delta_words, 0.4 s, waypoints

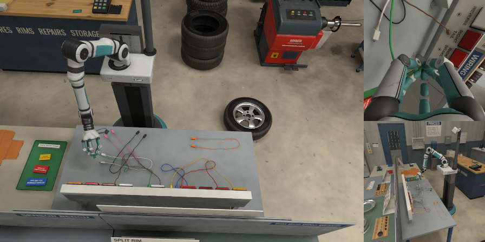R -478 1358 631, 19 58 -79, -46 -66 -60, 5, tips 0 -16 145, 7 -5 140, 5 5 139, -5 7 141, -15 2 143. Base. Camera 2393, 3 84 54, 100 -4 0

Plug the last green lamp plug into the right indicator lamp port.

R left 44 down 13 near 126 tipnear 1 cw 20 open 2t500523484i481513483m487484484r514480481l532494477 B500500500
